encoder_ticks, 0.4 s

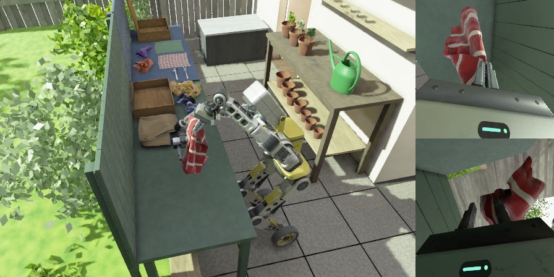R joints 87 34 -75 78 -40 46 -55, 557 3 987, 15 95 -26, -99 16 0, 40. L joints 143 12 -98 43 116 -97 105, 510 95 1239, 52 -17 -84, 78 -32 55, 3. Torso joints 235. Base. Camera 769 1112 2112, -22 -71 -66, -95 32 -3
3039,2437,1195,2939,1588,2576,1417,40,3680,2181,927,2539,3369,940,3239,3,235,0,0,2048

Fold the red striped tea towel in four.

3048,2398,1172,2918,1601,2552,1404,40,3680,2183,927,2544,3369,942,3242,5,236,0,0,2048
